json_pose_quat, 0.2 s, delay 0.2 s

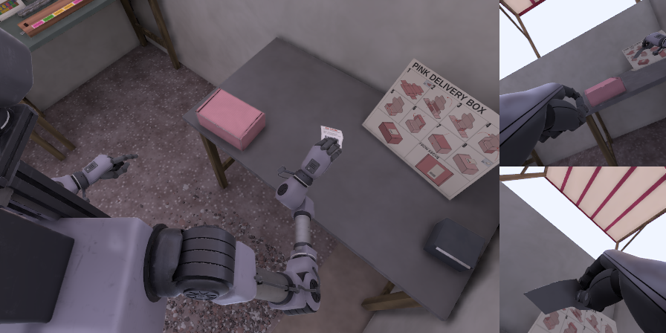R 475 -541 986, 69 -68 -24, 16 -17 97, 0, tips 15 42 124, 21 52 125, 5 53 125, -11 48 121, -28 49 109. L 420 175 913, 31 -48 -82, -71 47 -53, 0, tips 33 -78 95, 26 -110 121, 5 -40 64, -11 -37 59, -27 -36 55. Base. Camera -44 -333 1810, 47 6 -88, 2 -100 -6
{"right": {"position": [0.475, -0.541, 0.986], "rotation": [0.568, 0.727, 0.300, 0.240], "gripper": 0.000, "thumb": [0.015, 0.042, 0.124], "index": [0.021, 0.052, 0.125], "middle": [0.005, 0.053, 0.125], "ring": [-0.011, 0.048, 0.121], "little": [-0.028, 0.049, 0.109]}, "left": {"position": [0.420, 0.175, 0.913], "rotation": [0.032, -0.425, 0.855, -0.294], "gripper": 0.000, "thumb": [0.033, -0.078, 0.095], "index": [0.026, -0.110, 0.121], "middle": [0.005, -0.040, 0.064], "ring": [-0.011, -0.037, 0.059], "little": [-0.027, -0.036, 0.055]}, "base": [0.000, 0.000, 0.000]}

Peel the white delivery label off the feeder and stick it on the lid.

{"right": {"position": [0.475, -0.540, 0.986], "rotation": [0.568, 0.728, 0.300, 0.241], "thumb": [0.016, 0.053, 0.120], "index": [0.020, 0.044, 0.122], "middle": [0.005, 0.050, 0.123]}, "left": {"position": [0.421, 0.176, 0.913], "rotation": [0.033, -0.425, 0.856, -0.294], "thumb": [0.034, -0.078, 0.095], "index": [0.027, -0.111, 0.121]}, "base": [0.025, 0.080, 0.193]}
